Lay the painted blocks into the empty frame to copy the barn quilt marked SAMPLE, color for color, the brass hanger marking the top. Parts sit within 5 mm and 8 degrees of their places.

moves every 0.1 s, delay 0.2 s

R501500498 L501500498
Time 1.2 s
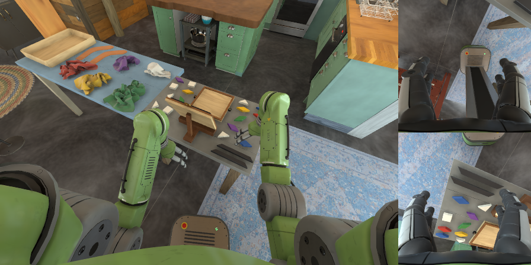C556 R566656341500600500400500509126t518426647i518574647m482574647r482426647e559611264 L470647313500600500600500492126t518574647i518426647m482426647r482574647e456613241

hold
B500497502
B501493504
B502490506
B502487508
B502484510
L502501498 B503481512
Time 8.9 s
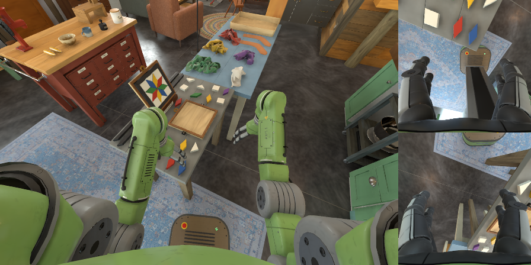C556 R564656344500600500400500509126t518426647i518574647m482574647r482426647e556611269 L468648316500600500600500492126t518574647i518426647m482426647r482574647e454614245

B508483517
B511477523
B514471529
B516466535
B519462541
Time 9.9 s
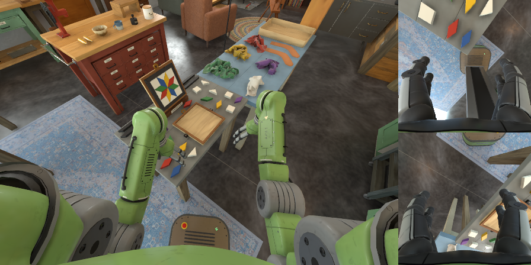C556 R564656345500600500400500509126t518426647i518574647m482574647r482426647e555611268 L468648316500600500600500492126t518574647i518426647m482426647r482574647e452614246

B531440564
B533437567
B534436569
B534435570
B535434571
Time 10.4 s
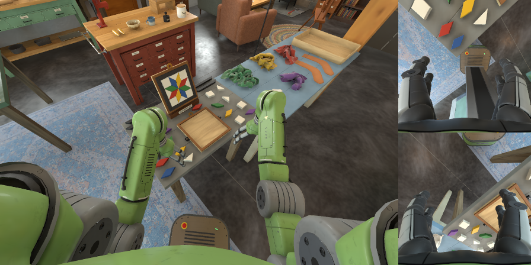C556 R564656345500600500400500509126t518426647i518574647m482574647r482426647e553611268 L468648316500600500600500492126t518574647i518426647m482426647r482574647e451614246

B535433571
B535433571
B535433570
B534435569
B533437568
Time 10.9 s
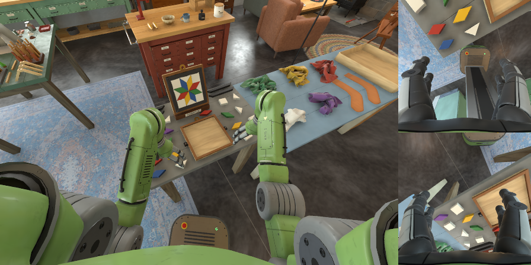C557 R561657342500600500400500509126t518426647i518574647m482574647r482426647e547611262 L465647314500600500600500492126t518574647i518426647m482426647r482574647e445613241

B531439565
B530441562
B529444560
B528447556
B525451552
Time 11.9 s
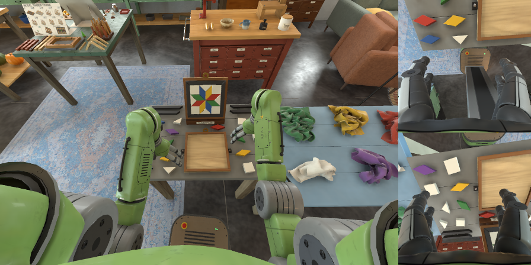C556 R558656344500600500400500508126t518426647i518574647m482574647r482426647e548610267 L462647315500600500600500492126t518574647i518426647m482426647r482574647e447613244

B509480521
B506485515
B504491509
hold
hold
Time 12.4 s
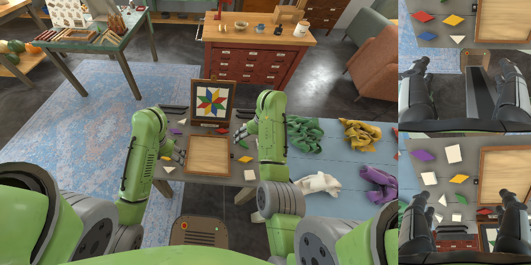C556 R564655344500600500400500509126t518426647i518574647m482574647r482426647e556610269 L468647316500600500600500492126t518574647i518426647m482426647r482574647e453612246

hold
hold
hold
hold
hold
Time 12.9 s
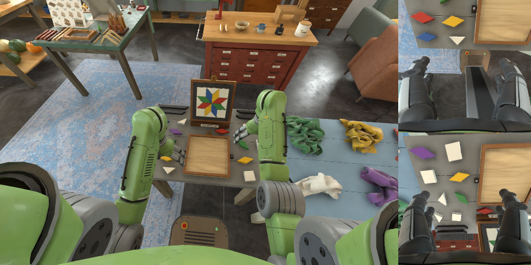C556 R564655344500600500400500509126t518426647i518574647m482574647r482426647e557610269 L468647316500600500600500492126t518574647i518426647m482426647r482574647e454612245

hold
hold
hold
hold
R499503498e500503501 L499503498e500504501
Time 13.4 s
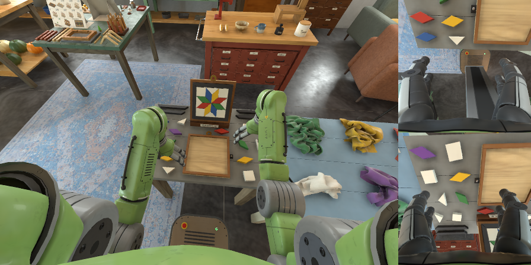C556 R564656344500600500400500509126t518426647i518574647m482574647r482426647e556610269 L468647316500600500600500492126t518574647i518426647m482426647r482574647e453612245

R500510499e500511501 L500510499e500511501
R501518499e500518501 L501517500e500517501
R501519500e500520501 L500519500e500519501
R500515500e500516501 L500515499e500516500
L500508498
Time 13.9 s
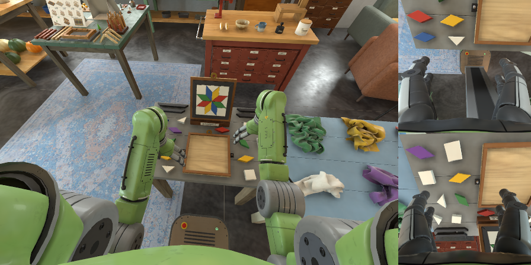C556 R564656344500600500400500509126t518426647i518574647m482574647r482426647e556609270 L468647316500600500600500492126t518574647i518426647m482426647r482574647e454611246

hold
hold
hold
R500500499
hold
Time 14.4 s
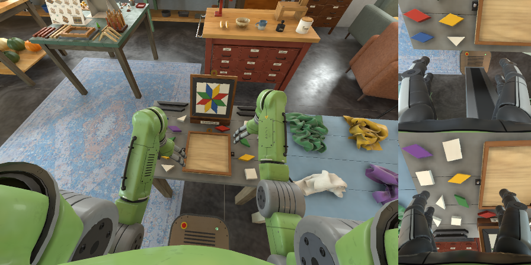C556 R564655344500600500400500509126t518426647i518574647m482574647r482426647e556610270 L468647316500600500600500492126t518574647i518426647m482426647r482574647e454612245

R500500499
hold
L499499499
hold
hold
hold
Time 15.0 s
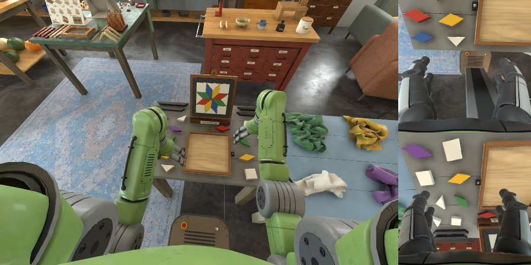C556 R564656344500600500400500509126t518426647i518574647m482574647r482426647e556610269 L468647316500600500600500492126t518574647i518426647m482426647r482574647e454612245

hold
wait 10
R500502501500498500500t500503500i500498500m500498500r500502500 L501503505500495500500t500497500i500503500m500503500r500497500
R501505504500495500500t500508500i500492500m500492500r500508500 L501507513500488500500t500492500i500509500m500509500r500491500
R502511508500490500500t500512500i500488500m500488500r500512500 L500514527500478500500t500488500i500512500m500512500r500488500
R503515512500486500500t500510500i500489500m500489500r500511500e501502505 L496521539500469500500t500490500i500511500m500511500r500489500e506517535
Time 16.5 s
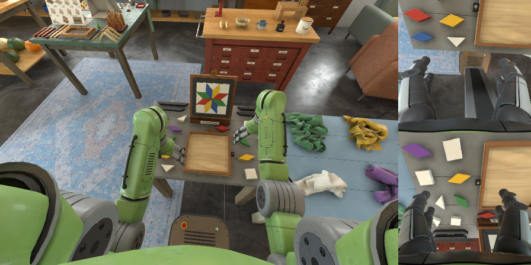C556 R564656345500600500400500507126t518428647i518572647m482572647r482428647e556610270 L468648318500600500600500496126t518572647i518428647m482428647r482572647e454613247

R503518514500484500500t500508500i500489500m500489500r500511500e501499505 L485524539500464500500t500492500i500511500m500511500r500489500e503514531
R503518515500484500500t500505500i500489500m500489500r500511500e501497505 L472524530501462500500t500494500i500511500m500511500r500489500e499510521
R503517514501484500500t500505500i500489500m500489500r500511500 L461523516502462500500t500495500i500511500m500511500r500489500
R503517513501483500500t500506500i500489500m500489500r500511500 L455524505502462500500t500494500i500511500m500511500r500489500
R503517513501483500500t500507500i500489496m500489496r500511496 L451524496501464501500t500493500i500511495m500511495r500489495
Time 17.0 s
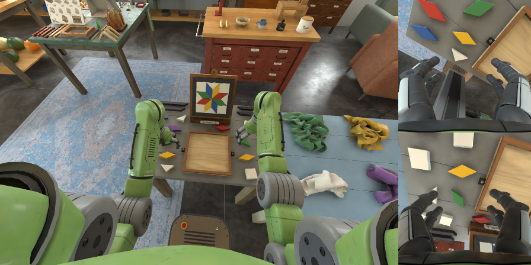C556 R566664351500600499402500481095t518443647i518553647m482553647r482447647e556609274 L460658334500600499585500552094t518557647i518447647m482447647r482553647e455618260

R503517513501484500500t500508500i500489491m500489491r500511491 L451524492501466501500t500492499i500511490m500511490r500489490
R503518514501484500500t500508499i500488485m500488485r500512485e501501507 L451525489501466501500t500491499i500512485m500512485r500488485e495513492
R504518514501484500500t500509496i500491488m500491488r500509488 L452524486500467501500t500491495i500505493m500505493r500495493
R504516513500485500500t500509491i500497493m500497493r500504493 L456523484500471501500t500491492i500504494m500504494r500496494
R503514511500487500500t500509488i500498497m500498497r500502497 L461519486500475501500t500491489i500503497m500503497r500497497
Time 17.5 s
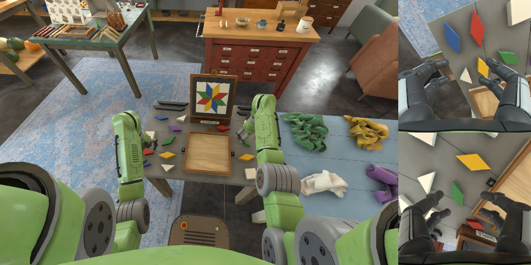C556 R567674359500600500412500453064t518455646i518534635m482534635r482466635e558610282 L435671332501600500538500593063t518545646i518466635m482466635r482534635e452627259

R502510507501491500500t500510490i500500499m500500499r500500499 L472513489500482501500t500489491i500503499m500503499r500497499
R501505504501495500500t500511498i500490497m500490497r500509497 L483508492500489501500t500487497i500514495m500514495r500486495
R501501501501497500500t500497503i500499500m500499500r500501500 L492504495500495501500t500502500i500500499m500500499r500500499
Rt500498499r500499501 Lt500502496
R500500499t500499495i500504501m500504501r500496501 Lt500503497
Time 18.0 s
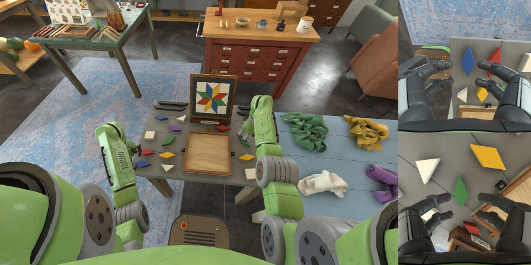C556 R569679364500600499421499438041t518471635i518527630m482527630r482473630e559610288 L420679327500600500504500600037t518527635i518475630m482475630r482525630e451631257

Lt500500497
R500500499 Lt500500499
hold
hold
Rt500500499
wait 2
L500499499
R500499498
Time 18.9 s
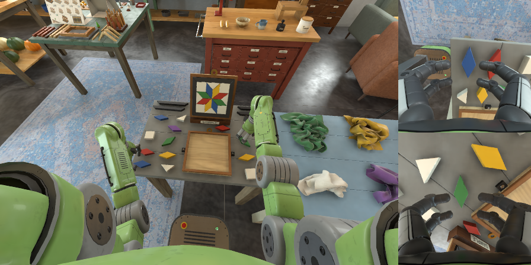C556 R569680364500600500422500437046t518469630i518531630m482531630r482469631e559610288 L420679327500600500504500600046t518531631i518469630m482469630r482531630e451631257

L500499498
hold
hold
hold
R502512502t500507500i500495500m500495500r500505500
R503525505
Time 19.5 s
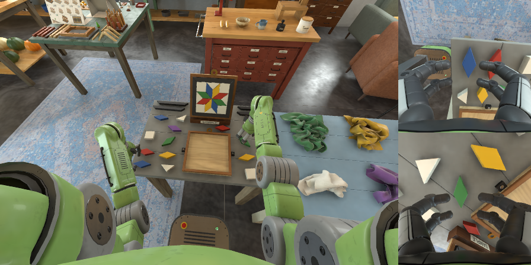C556 R569680364500600500422500437046t518469630i518531630m482531630r482469631e559610287 L420679326500600500504500600046t518531631i518469630m482469630r482531630e451631257

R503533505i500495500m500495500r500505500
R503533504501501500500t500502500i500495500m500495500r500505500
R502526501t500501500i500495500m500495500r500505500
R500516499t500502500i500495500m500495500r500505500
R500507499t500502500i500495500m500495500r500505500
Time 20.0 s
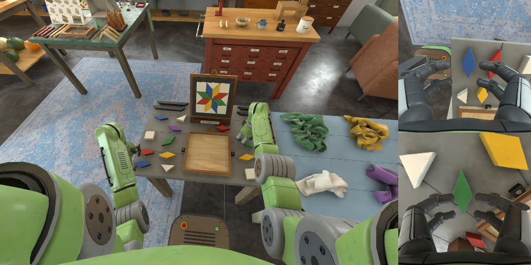C556 R570694366500600499422499438032t518476630i518524630m482524630r482476631e560613291 L420679326500600500504500600046t518531631i518469630m482469630r482531630e451631257

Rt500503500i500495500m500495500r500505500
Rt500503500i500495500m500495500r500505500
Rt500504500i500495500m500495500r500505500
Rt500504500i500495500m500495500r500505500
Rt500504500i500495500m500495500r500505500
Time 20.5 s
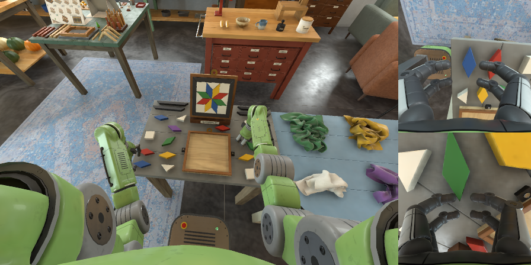C556 R570696366500600500422500438021t518480630i518517630m482517630r482483631e560615292 L420679326500600500504500600046t518531631i518469630m482469630r482531630e451631257

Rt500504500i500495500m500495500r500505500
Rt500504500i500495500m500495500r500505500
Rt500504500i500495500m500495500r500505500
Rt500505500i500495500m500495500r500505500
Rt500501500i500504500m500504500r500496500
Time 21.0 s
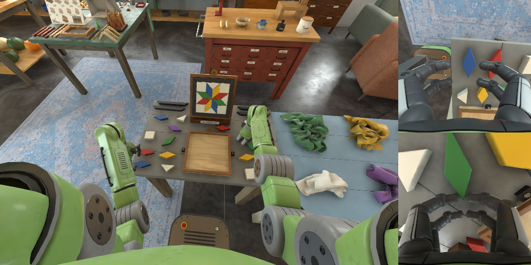C556 R570696366500600500421500438008t518486631i518509630m482509630r482490631e560615292 L420679326500600500504500600046t518531631i518469630m482469630r482531630e451631257

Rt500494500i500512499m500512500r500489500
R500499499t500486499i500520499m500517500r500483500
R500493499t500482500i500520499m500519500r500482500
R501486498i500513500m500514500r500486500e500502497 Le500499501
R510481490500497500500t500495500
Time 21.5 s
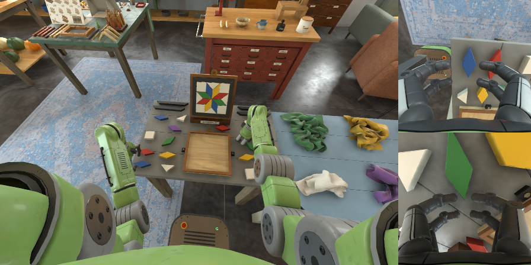C556 R570696366500600500421500438029t518477631i518522630m482520631r482480631e560615292 L420679326500600500504500600046t518531631i518469630m482469630r482531630e451631257

R521481479500494500500i500501501
R525484475500493500500
R523489477499494500500
R516494484499496500500
R508498492
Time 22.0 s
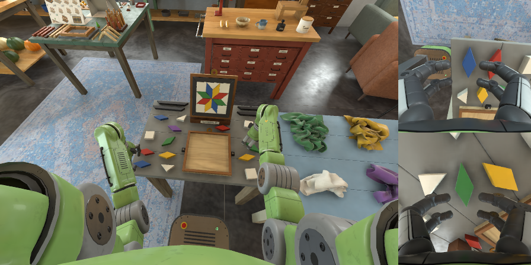C556 R578687359500600501426500432046t518469631i518531631m482531631r482469631e562616284 L420679326500600500504500600046t518531631i518469630m482469630r482531630e451631257

hold
hold
hold
hold
R499506499500498500500i500498500m500498500r500502500
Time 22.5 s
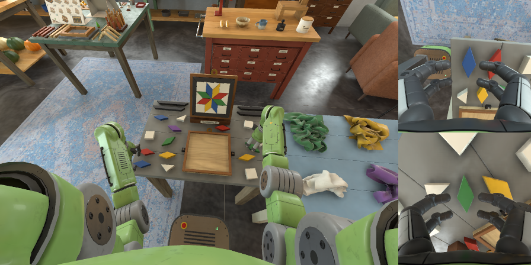C556 R581687356500600500428500430046t518469631i518531631m482531631r482469631e563616281 L420679326500600499504500600046t518531631i518469630m482469630r482531630e451631257

R498514499500496500500t500503500i500495500m500495500r500505500
R498519499500495500500t500504500i500495500m500495500r500505500
R499519499501496500500t500506500i500495500m500495500r500505500
R500514499i500495500m500495500r500505500
R500508499t500503500i500495500m500495500r500505500
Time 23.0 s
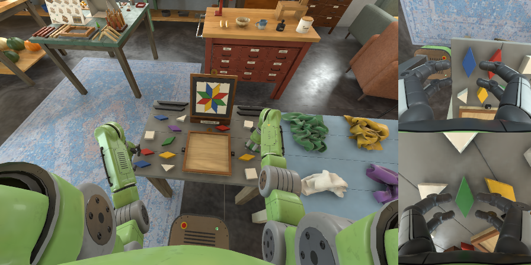C556 R580693356500600499432499427038t518472631i518526631m482527631r482474631e563617282 L420679326500600500504500600046t518531631i518469630m482469630r482531630e451631257

R500503499t500502500i500495500m500495500r500505500
Rt500503500i500495500m500495500r500505500
Rt500503500i500495500m500495500r500505500
Rt500504500i500495500m500495500r500505500
Rt500504500i500500499m500499500r500500499
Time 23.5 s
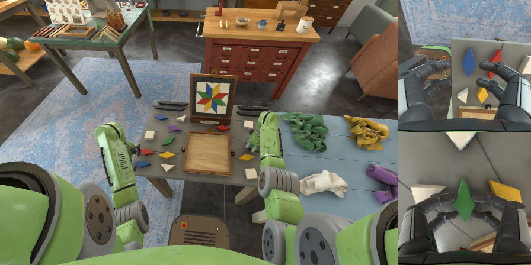C556 R580696356500600500433500426026t518478631i518519631m482519631r482480631e563619282 L420679326500600500504500600046t518531631i518469630m482469630r482531630e451631257

Rt500500499i500497498m500498499r500503498
Rt500502498i500494497m500494497r500506497
Rt500504497i500490496m500491496r500509496
R500499499m500491496
R500491499
R499483499
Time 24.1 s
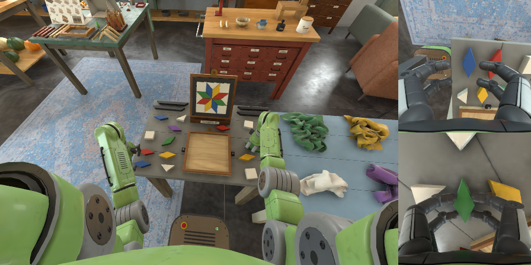C556 R580696356500600500433500426024t518479631i518519631m482519631r482481631e563619282 L420679326500600500504500600046t518531631i518469630m482469630r482531630e451631257

R492478498500499500500
R481479495499497499500r500510496
R464483491499495500500t500505497i500490495m500490495
R448489487500493500500
R440494486500492500500
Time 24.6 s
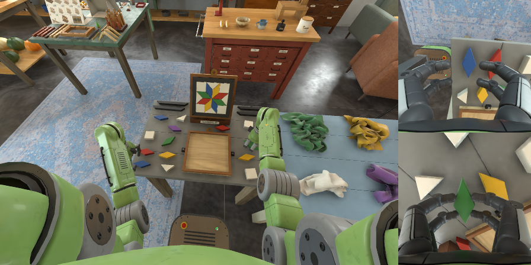C556 R575687355501600500435501424024t518479631i518519631m482518631r482480631e561617280 L420679326500600500504500600046t518531631i518469630m482469630r482531630e450631257

R439498486499492500500
R440500486499492501500
R441502486500492501500
R445502487500493501500
R452503488500494501500e487499496
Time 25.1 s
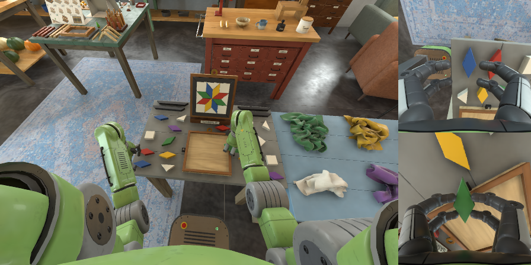C556 R544686348501600500446501416024t518479631i518518631m482518631r482480631e551619272 L420679326500600500504500600046t518531631i518469630m482469630r482531630e451631257

R466502491500495501500
R480501494
R491500497500499501500
R497500499
hold
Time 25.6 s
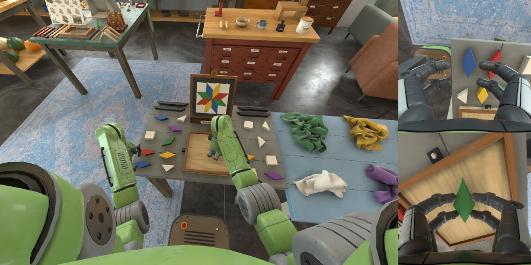C556 R526688344501600500453501412024t519479631i518518631m482518631r482480631e546620269 L420680326500600500504500600046t518531631i518469630m482469630r482531630e451631257

hold
R500499499
hold
hold
hold
R502503499500501500500 L507509504t500496500i500505500m500505500r500495500
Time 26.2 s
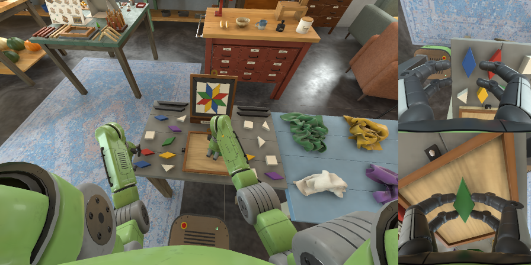C556 R525688344500600500453500412024t519479631i518518631m482518631r482480631e545620269 L420680326500600500504500600046t518531631i518469630m482469630r482531630e451631257

R503507498500502500500 L512519508
R502510498 L511528507t500495500i500505500m500505500r500495500
R501510499 L507531504501500500500t500496500i500505500m500505500r500495500
R501508499 L503529501t500496500i500505500m500505500r500495500
R500505499 L501521500i500505500m500505500r500495500
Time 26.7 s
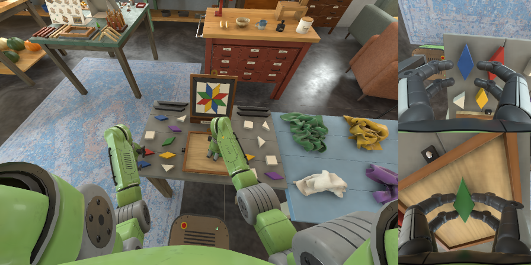C556 R525691343500600500452500412024t519479631i518518631m482518631r482480631e545621269 L424689329500600499504501600037t518527631i518474630m482474630r482526630e451634258

R500502499i500491496r500511495 L501511499t500497500i500505500m500505500r500495500
R500501499 Lt500497500i500505500m500505500r500495500
R501500499 Lt500497500i500505500m500505500r500495500
R501500499 Lt500496500i500500501m500499500r500499500
Lt500496500i500499500m500499500r500500499
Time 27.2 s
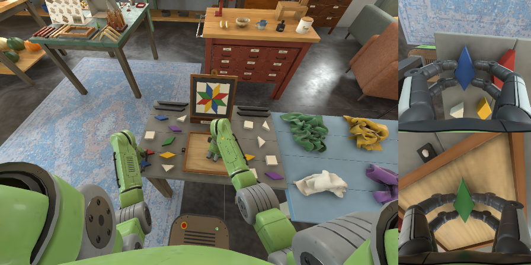C556 R525693343500600500452500412024t519479631i518518631m482518631r482480631e545622269 L424697330500600500504500600025t518522631i518481631m482481631r482520631e451636258

L500500499t500499499r500500499
Li500505497m500505498r500496498
Lt500498498i500509496m500509496r500493497
Rt500504498i500493497m500493496r500508496 Li500508497m500508497
Rt500501499i500498499m500497499r500503499
Rt500499500i500501500m500501500r500499500 L500497499r500492497
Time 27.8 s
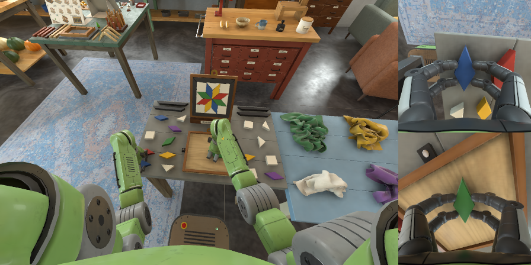C556 R525693343500600500452500412024t519479631i518518631m482518631r482480631e545622269 L424697330500600500504500600023t518520630i518481630m482481631r482520630e451636257

R500496499t500498500 L500490499
R501491499t500498500i500503500m500503500r500498500 L502483500500501500500t500496498
R507485498t500495500i500507500m500507500r500494500 L509479500500504500500r500491496
R516481497500502500500t500490502i500511500m500512500r500490500 L519480500500507500500m500508497
R531483496500503500500t500488505i500515505m500515505r500486505 L537484501500513500500i500508497
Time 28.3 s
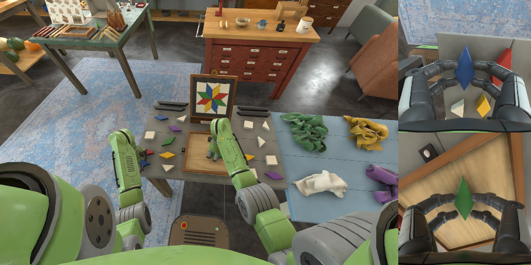C556 R525692343500600500452500412026t519477631i518520631m482519631r482479631e545622269 L424693330500600500505500600023t518520631i518482631m482481631r482520631e451636257

R544488495500504500500t500489509i500514509m500514509r500486509 L552488504500519500500m500509496r500490496
R551495494499505500500 L560494504500522500500t500495497i500509496r500490495
R551498495499506500500 L562498504500523500500m500510495r500489495
R550500495500506499500 L562500504500523499500
R550499495500505499500 L561500504500523499500t500495498
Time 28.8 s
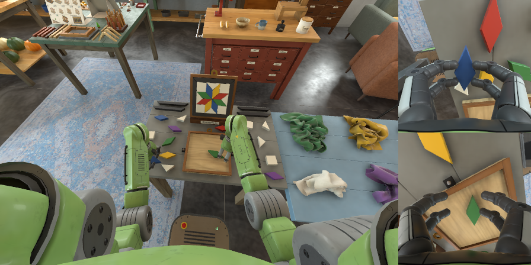C556 R542685342500600500447500415060t519462639i518538639m482538639r482462639e550620265 L444686331499600500530500595023t518520630i518482631m482481631r482520631e454634255

R550499495500505499500t500500499 L560500504500523499500
R550500494500505499500 L561500504500523499500
R550500494500505499500t500499500e512496503 L561499504500523499500
R550499495500505499500e513494505 L561500504500523499500e516499520
R550499495500505499500 L561501504500523499500e519499521
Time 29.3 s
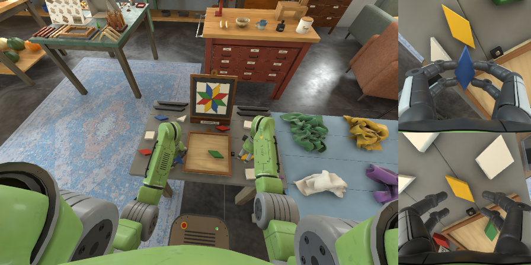C556 R569685340500600500439500421061t519462639i518539640m482539640r482461640e557620263 L476686334499600500566501575022t519520631i518482631m482481631r482520631e457633260

R548500495500505499500 L560502504500523498500e522498522
R545499495500505500500 L556501504500521498500
R539499495500504500500 L549501503500518499500
R528499496500503499500 L535501502500513499500
R516499498 L521500501501508498500
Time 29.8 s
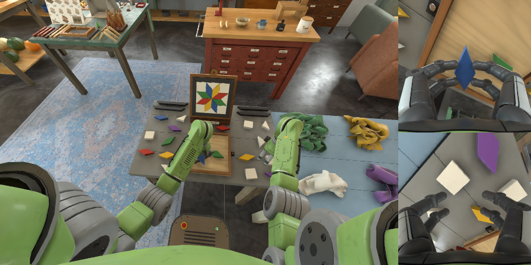C556 R594684337499600500432499427062t519461640i518539640m482539640r482461640e564618266 L506686336499600500590501543022t519520631i518482631m482481631r482520631e467631270

R506498498500501499500 L508500500501504498500
R501498499 L502499500
hold
hold
hold
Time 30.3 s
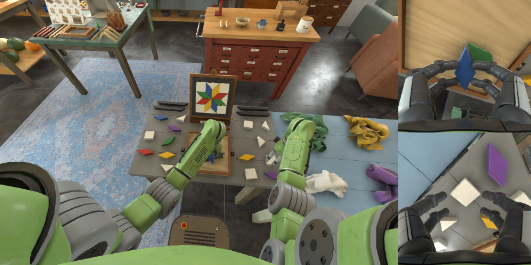C556 R602684336500600500430500429062t519461640i518539640m482539640r482461640e567617268 L517687337500600500595500530022t519520631i518482631m482481631r482520631e472630274

hold
hold
L498499499
R498499499
L498499499
